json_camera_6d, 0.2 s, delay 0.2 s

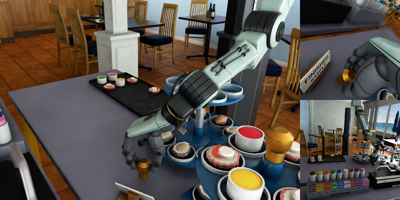R -17 172 690, -1 91 42, -93 -17 34, 32, tips 20 29 149, 31 80 150, 9 80 149, -14 50 69. Base. Camera 517, 1 -90 -43
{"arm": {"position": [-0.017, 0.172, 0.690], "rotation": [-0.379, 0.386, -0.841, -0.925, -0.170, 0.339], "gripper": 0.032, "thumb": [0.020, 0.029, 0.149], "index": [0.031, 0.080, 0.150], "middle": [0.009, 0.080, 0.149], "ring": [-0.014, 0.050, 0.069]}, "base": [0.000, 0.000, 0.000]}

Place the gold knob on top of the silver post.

{"arm": {"position": [-0.006, 0.105, 0.662], "rotation": [-0.333, 0.391, -0.858, -0.943, -0.151, 0.297], "gripper": 0.017, "thumb": [0.021, 0.044, 0.146], "index": [0.030, 0.073, 0.148], "middle": [0.007, 0.073, 0.147], "ring": [-0.014, 0.052, 0.068]}, "base": [0.000, 0.000, 0.000]}
